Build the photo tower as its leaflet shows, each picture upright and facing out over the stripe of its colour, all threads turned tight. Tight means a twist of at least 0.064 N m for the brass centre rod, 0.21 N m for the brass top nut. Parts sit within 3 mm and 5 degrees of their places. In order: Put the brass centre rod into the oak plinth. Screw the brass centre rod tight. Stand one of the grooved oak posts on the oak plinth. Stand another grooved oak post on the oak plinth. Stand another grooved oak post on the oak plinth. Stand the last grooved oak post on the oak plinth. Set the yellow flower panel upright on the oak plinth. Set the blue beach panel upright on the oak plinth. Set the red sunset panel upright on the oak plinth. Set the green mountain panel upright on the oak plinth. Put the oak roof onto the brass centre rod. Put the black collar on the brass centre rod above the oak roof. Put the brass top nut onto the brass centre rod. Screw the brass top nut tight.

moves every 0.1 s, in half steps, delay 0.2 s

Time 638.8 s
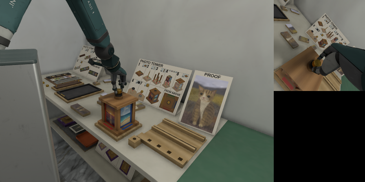C523 R482581442500600498554501584019t515523625i516569625m507544570e440458372

Rt486508500i513492500
Rt495509499i505491499
Rt504511499i497490498
Rt510513499i493488497
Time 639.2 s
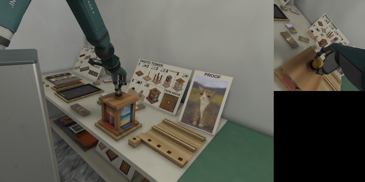C523 R482581442500600498554501584011t498528625i532563625m507544570e440458372

Rt511507500i494491498
hold
Rt510506499i494492497
Rt510507498i493492496
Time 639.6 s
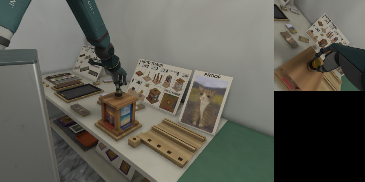C523 R482581442500600498554501584005t502532625i529559625m507544570e440458372

Rt511507498i492493496
Rt512508497i493492496
Rt513510498i494492497
Rt512511497i495491497
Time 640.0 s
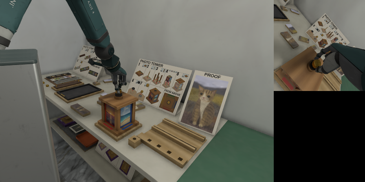C523 R482581443500600498554501584010t505529625i524562625m507544570e440458372

Ri496490497
Rt505500500i496501500
Rt503497500i498504500
Rt501496500i499505500
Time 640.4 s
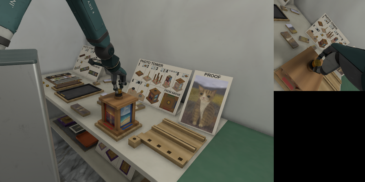C523 R482581442500600498554501584014t514526625i516565625m507544570e440458372

Rt498497500i503504500
Rt491500500i509501500
Rt485504500i514496500
Rt484508500i514492500
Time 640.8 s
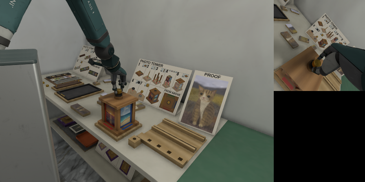C523 R482581442500600498554501584020t512523625i519570625m507544570e440458372

Rt491509499i508492499
Rt501510499i500490498
Rt508512499i494488497
Rt509511499i493488497
